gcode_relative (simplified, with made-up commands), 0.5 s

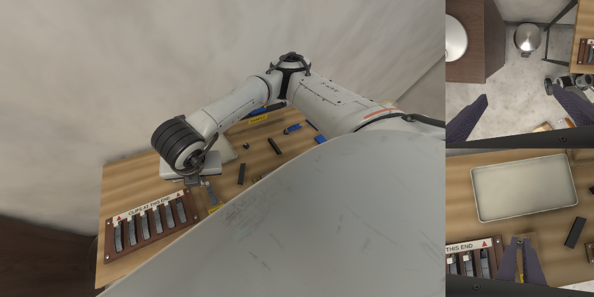R 346 -106 889, 22 -14 -97, -48 -88 1, 11. L 323 493 1126, 0 0 -100, 0 -100 0, 128. Base. Head -35 52. Camera 132 -43 1313, 50 -35 -79, -57 -82 0

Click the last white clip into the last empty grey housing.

T1 G91 G1 X2.8 Y78.3 Z-23.0 A-0.1 B-0.1 C15.9 S0.0
